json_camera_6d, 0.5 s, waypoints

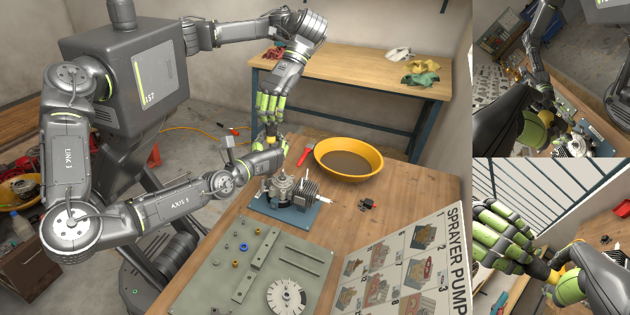R 92 -55 805, 16 -59 79, 99 9 -13, 14, tips 15 32 124, 21 60 125, 9 61 125, -11 43 56, -22 42 51. L 87 -108 765, 1 80 60, 71 -43 56, 21, tips 16 -31 124, 21 -67 126, 2 -68 126, -13 -59 121, -27 -62 109. Base. Camera 1476, -2 -80 -60
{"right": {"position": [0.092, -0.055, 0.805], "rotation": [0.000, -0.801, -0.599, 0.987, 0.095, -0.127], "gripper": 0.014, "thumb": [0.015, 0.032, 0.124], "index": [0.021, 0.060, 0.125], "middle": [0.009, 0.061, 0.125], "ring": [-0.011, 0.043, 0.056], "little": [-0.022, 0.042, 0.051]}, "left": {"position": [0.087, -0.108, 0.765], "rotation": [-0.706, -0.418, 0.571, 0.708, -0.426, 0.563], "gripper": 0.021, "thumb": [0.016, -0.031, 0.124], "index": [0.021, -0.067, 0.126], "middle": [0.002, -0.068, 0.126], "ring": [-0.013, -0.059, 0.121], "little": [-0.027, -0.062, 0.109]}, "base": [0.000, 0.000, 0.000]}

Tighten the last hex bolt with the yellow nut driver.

{"right": {"position": [0.095, -0.051, 0.801], "rotation": [-0.007, -0.799, -0.601, 0.995, -0.065, 0.076], "gripper": 0.045, "thumb": [0.015, 0.016, 0.124], "index": [0.023, 0.076, 0.125], "middle": [0.008, 0.077, 0.125], "ring": [-0.011, 0.040, 0.063], "little": [-0.021, 0.040, 0.057]}, "left": {"position": [0.090, -0.107, 0.764], "rotation": [-0.874, -0.283, 0.395, 0.485, -0.535, 0.692], "gripper": 0.050, "thumb": [0.015, -0.016, 0.124], "index": [0.021, -0.082, 0.125], "middle": [0.004, -0.081, 0.125], "ring": [-0.013, -0.077, 0.121], "little": [-0.027, -0.080, 0.109]}, "base": [0.000, 0.000, 0.001]}
